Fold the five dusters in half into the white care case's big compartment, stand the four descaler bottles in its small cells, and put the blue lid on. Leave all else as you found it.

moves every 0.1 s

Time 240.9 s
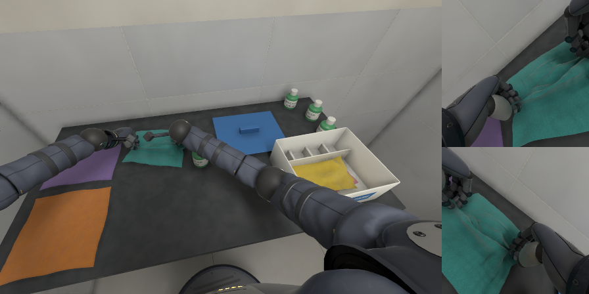C550 R454644377491599510476489596000t515542623i521555625m504554624r487550622l472552609e534608307 L408647373505599511501511401001t515459623i520444625m504441624r488446622l472444609e383576271 E485550

Rm500498499
Rt501508497i499492497 L500502502t500497499i500502499m500501500r500498500l500498500
L500502503t500506501i500496500m500497500r500493500l499493500
L500501504t500511502i501493501m500495501r500490500l500491500
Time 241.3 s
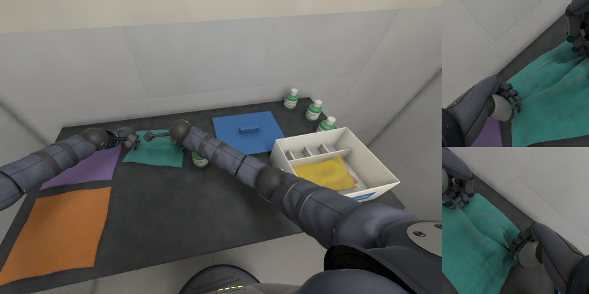C550 R454644377491599510476489596000t515541623i520554625m504553624r487550622l472552609e534608307 L408648374505599511501511401003t515460623i521443625m504441625r488444622l472442609e384576272 E485550

L500501504t500511502i501493501l500492500
L500501504t500515502i500492501m500494501r500492500l500492500
L500501503t500514501i500496500m500496500r500496500l500495500
L500501502t500518501i500494500m500494500r500494500l500493500
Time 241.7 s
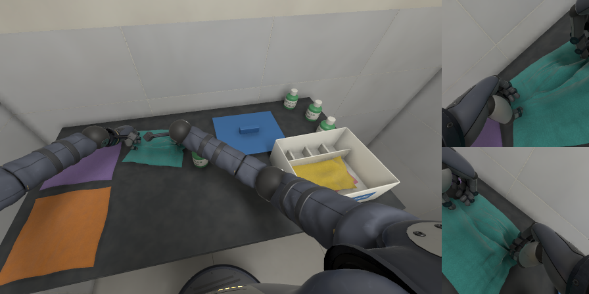C550 R454644377491599510476489596000t515541623i520554625m504553624r487550622l472552609e534608307 L408647376505599511501511401022t515470624i521434625m504434625r488433622l472431609e385576273 E485550

L500502502i500498500m500497500r500497500l500497500
L500502503t500518500i500494500m500494500r500494500l500494500
L500502502t500517500r500495500
hold
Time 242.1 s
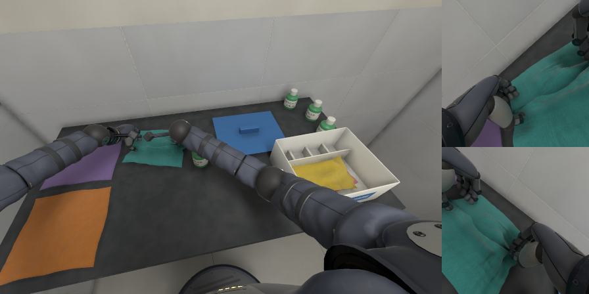C550 R454644377491599510476489596000t515541623i520554625m504553624r487550622l472552609e534608307 L408647378505599511501511401040t515483623i521428625m504428625r488427622l472425609e386576275 E485550

Lt500511501
hold
Lt500507501
Lt500505501
Lt500504501
L499504499t500503501
L499505499497500500500t501502501
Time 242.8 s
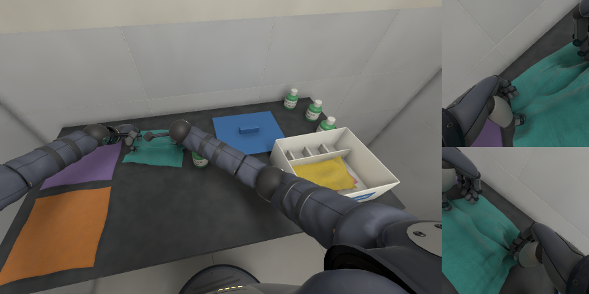C550 R454644377491599510476489596000t515541623i520554625m504553624r487550622l472552609e534608307 L408647378505599511501511401042t515484624i521427625m504427625r488426622l472425609e386576275 E485550

L499507500495500500500t500501501
L500507500494500500500t500501501
L500506500495500500500t500500501
hold
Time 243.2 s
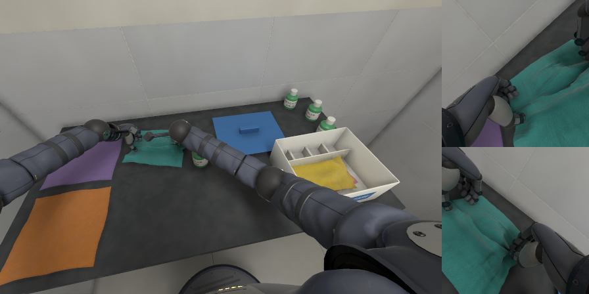C550 R454644377491599510476489596000t515541623i520554625m504553624r487550622l472552609e534608307 L408647378505600503501503400041t515483625i521427625m504427625r488426622l472425609e389575278 E485550

Lt501500500
Lt500499500
Lt500499500
Lt500498500
hold
L499505500499500500500t500497499
L499505500498501500500
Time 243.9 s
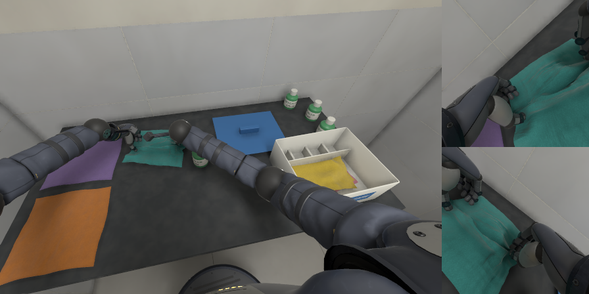C550 R454644377491599510476488596000t515541623i520554625m504553624r487550622l472552609e534608308 L408647378505600502501502400040t515482625i521427625m504427625r488426622l472425609e389575278 E485550

L500505501497501500500t500493499i500505500m500505500r500505500l500505500
Lt500494500
hold
L500504498499500500500t500499500m501500500r500505500l500504500
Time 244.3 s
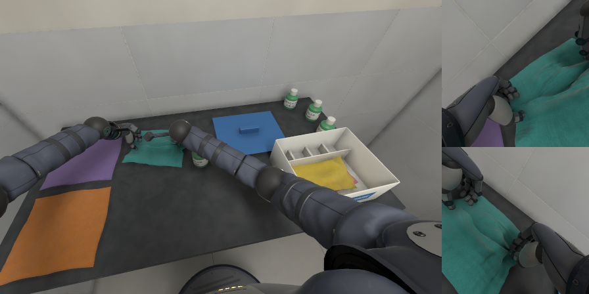C550 R454644377491599510476489596000t515541623i520554625m504553624r487550622l472552609e534608307 L408647378505600500500500400031t515477625i521432625m503430625r488431622l472429609e390575279 E485550

Lt500494499i500503499m501502500r500506500l500505500
L500505498t500490498i500505499m501503500
Lt500489498i500506499m500504500
Lm500505499l500502500
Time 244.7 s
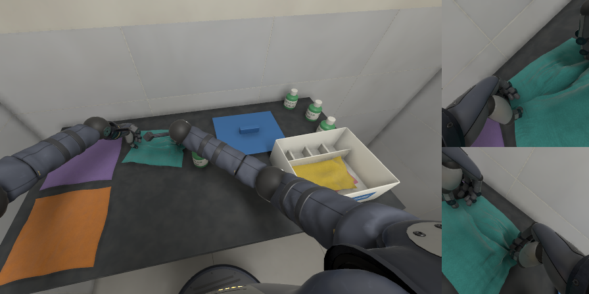C550 R454644377491599510476489596000t515541623i520554625m504553624r487550622l472552609e534608307 L408648378505600500500500400021t516469623i521436625m504429625r488436622l472434609e390575279 E485550

Li500503499r500502500l500502500
Lt500499500i500501500m500505500l500503500
Lt500502500r500502500
Lt500504501i500498501m500504500
L500506497501500500500t500504501m500504500r500502500l500501500
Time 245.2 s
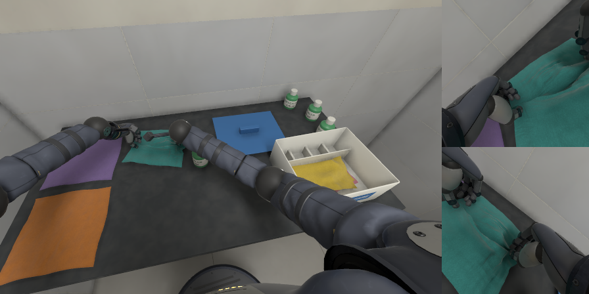C550 R454644377491599510476489596000t515541623i520554625m504553624r487550622l472552609e534608307 L408648378505600501500501400019t516469623i521438625m504431625r488439622l472437609e390575279 E485550

L500507497503499500500t500501501i500499501r500501500
Lt500496499i500503499m500505499
L500506497t501493498i500505499m500506499
Lt501493498r500501500l500501500
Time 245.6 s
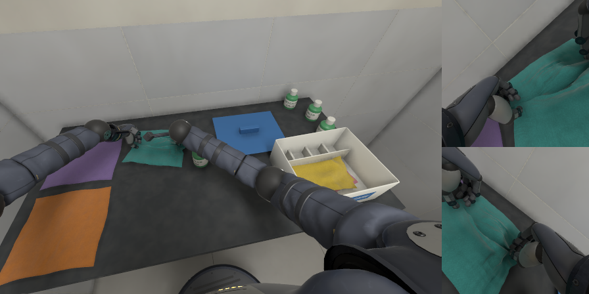C550 R454644377491599510476488596000t515541623i520554625m504553624r487550622l472552609e534608308 L408648378505600504501504400016t515467623i521440624m504432625r488440622l473438609e389576278 E485550

hold
hold
Li500501500m500504500r500501500l500501500
hold
L500506497500500500500t500497499i500502499m501505499r500501500l500501500
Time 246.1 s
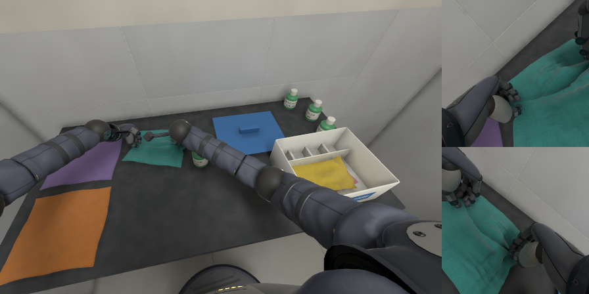C550 R454644377491599510476489596000t515541623i520554625m504553624r487550622l472552609e534608307 L408648378505600504501504400010t516463622i521442624m503434625r488441622l473439609e389576278 E485550

L500506497502500500500t500496499i500503499r500501500l500501500
L500506496503500500500m501505499
L500506497502500500500
L499505498
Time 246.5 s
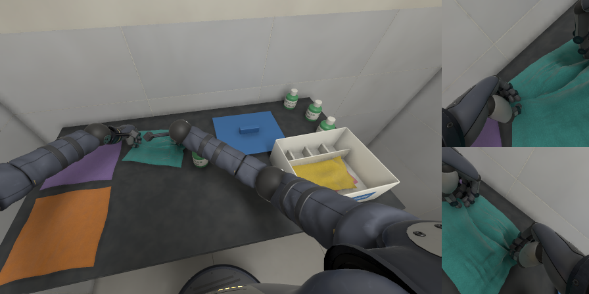C550 R454644377491599510476489596000t515541623i520554625m504553624r487550622l472552609e534608307 L408648378505600509501509400007t516462621i521442624m504436624r488442622l473440609e388576276 E485550

hold
Lt500497500m500503500r500501500
hold
Ll500501500
L499505499501500500500t500496499i499503499m500504499r500501500
L499505498504500500500l500502500
L499505497507499500500m500504499r500501500
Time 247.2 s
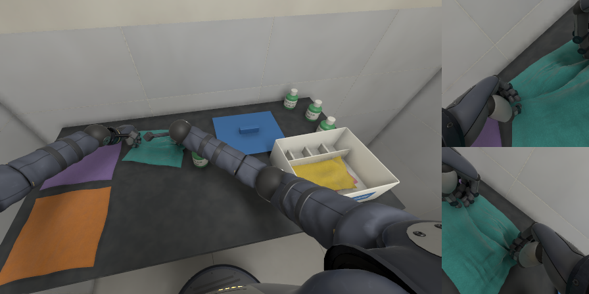C550 R454644377491599510476488596000t515541623i520554625m504553624r487550622l472552609e534608307 L408648378505599511500511401006t516461622i521443624m504438624r488443622l473441609e386577275 E485550

L499504498t500496499
L499504499502500500500
Li500504499
Lt500496499r500501500
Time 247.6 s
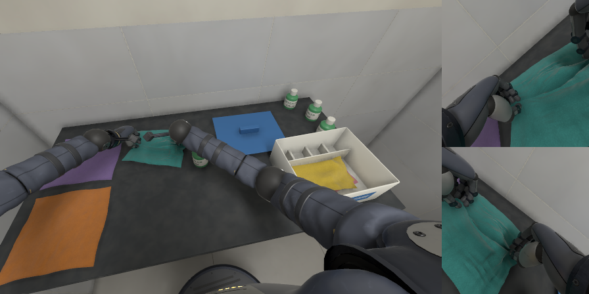C550 R454644377491599510476489596000t515541623i520554625m504553624r487550622l472552609e534608307 L408648378505599516501516401005t516461622i521442624m504439624r488444622l473442609e385578273 E485550

hold
Lm500503500
Ll500501500
L499502500i500505499
L499501500t500495499m500503499
L499499500r500501500
L499497500t500494498i500505499m500503499l500501500
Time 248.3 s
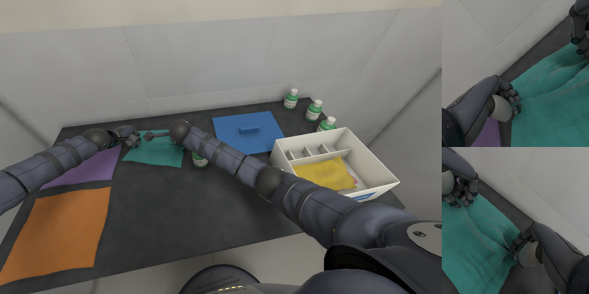C550 R454644377491599510476489596000t515541623i520554625m504553624r487550622l472552609e534608307 L408647377505599516501516401004t516461622i521444624m504440625r488445622l473443609e385578273 E485550

L499496500m500503499r500502500
L500495500t500494498l500501500
L501494500i499504499m500502500l500501500
L500495500
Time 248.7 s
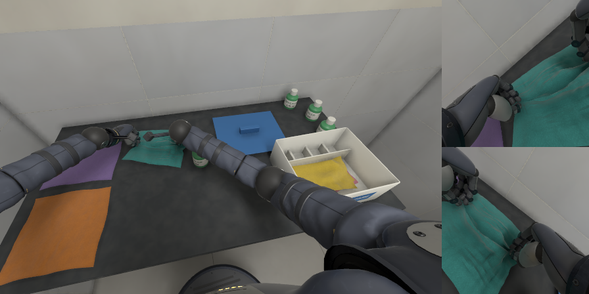C550 R454644377491599509476489596000t515541623i520554625m504553624r487550622l472552609e534608307 L408646377505599516501516401000t516459622i521445625m504443624r488446622l473444609e385577272 E485550

L500497500t500495499i499505499r500501500l500501500
Lt501494498i500505498m500502499l500501500
Lr500501500l500502500
Lt501493498i500506498m500502499r500501500
hold
L500499499
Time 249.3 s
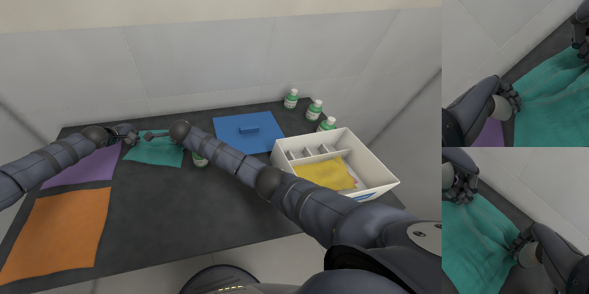C550 R454644377491599510476489596000t515541623i520554625m504553624r487550622l472552609e534608307 L408645377505599516501516401000t516459622i521445625m504443624r488448622l473446609e384576272 E485550

R500499500 L500497500m500502500r500501500
R500497500 L500495500
R500495500 L500494500
R500494500 L500493500t500493498m500503499l499501500
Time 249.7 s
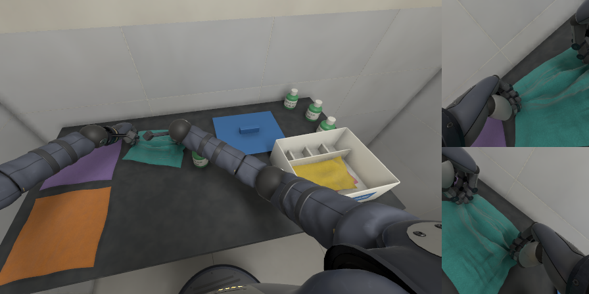C550 R454643377491599510476489596000t515541623i520554625m504553624r487550622l472552609e534607307 L408643377505599516501516401000t516459623i521445625m504444625r488449622l473446609e384576272 E485550

R501493499 L500492500i499507498
R501491499 L500490499r500501500
R500489500 L500489499t501492497l500501500
R500487500 L501487499t501491497i500507497m500503499
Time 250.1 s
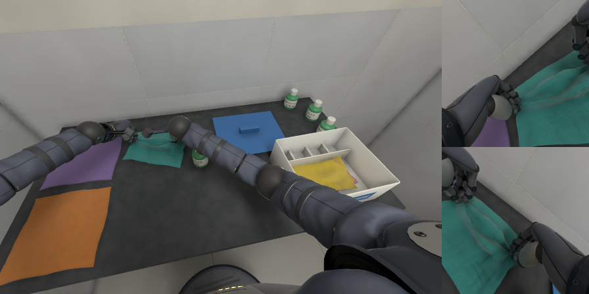C550 R454639377491599510476489596000t515541623i520554625m504553624r487550622l472552609e534607308 L408639377505599516501516401000t515459623i520445625m504444625r488449622l472447609e383574271 E485550

R500485499 L500486499r500501500
R500483499 L500483499
R500481498 L501481498
R501481497 L501480497
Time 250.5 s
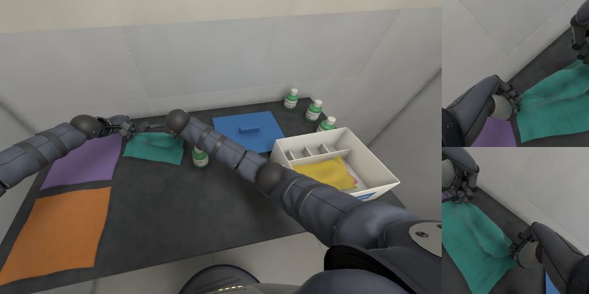C550 R454633376491599510476488596000t515541623i520554625m504553624r487550622l472552609e534605309 L408633377505599516501516401000t516459623i521446625m504445625r488450622l472448609e381571270 E485550

R501480496 L500480497
R501479497 L500479497e494487496
R500478496 L501479496
R500479496 L501479496
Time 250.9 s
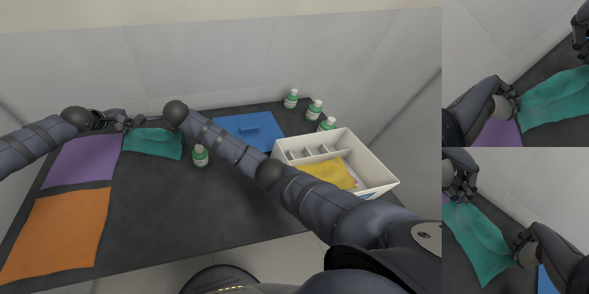C550 R455624375491599510476489596000t515541623i520554625m504553624r487550622l472552609e534603311 L409624375505599516501516401000t516459623i521446625m504445625r488450622l472448609e378567269 E485550

R500480495e500493506 L500480496
R501481495 L500481496
R501483496 L501484495
R500486496 L501485496
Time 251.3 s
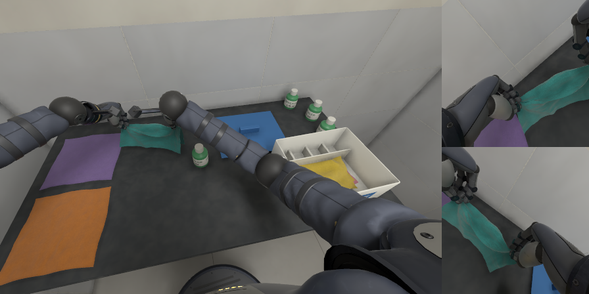C550 R455616373491599510476488596000t515541623i520554625m504553624r487550622l472552609e534601313 L409616373505599516501516401000t516459623i521446625m504445625r488450622l472448609e376563267 E485550

R500489497 L501488497
R500491498 L501492497
L500496499
R500498499 L500498500
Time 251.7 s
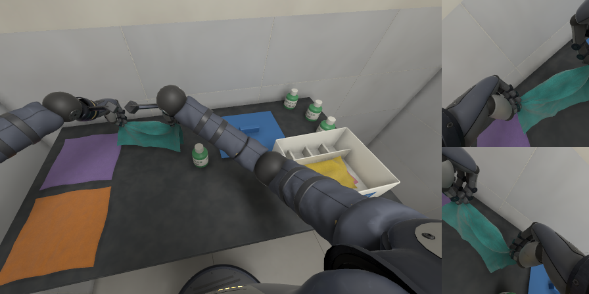C550 R455612372491599510476489596000t515541623i520554625m504553624r487550622l472552609e533600314 L409612372505599516501516401000t516459623i521446625m504445625r488450622l472448609e376562266 E485550

hold
hold
hold
hold
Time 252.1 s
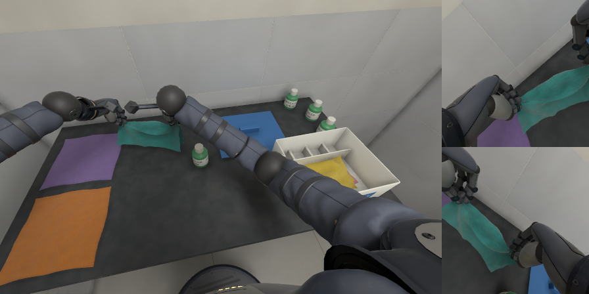C550 R455612372491599510476489596000t515541623i520554625m504553624r487550622l472552609e533600314 L409612372505599516501516401000t516459623i521446625m504445625r488450622l472448609e376562266 E485550

hold
hold
hold
hold
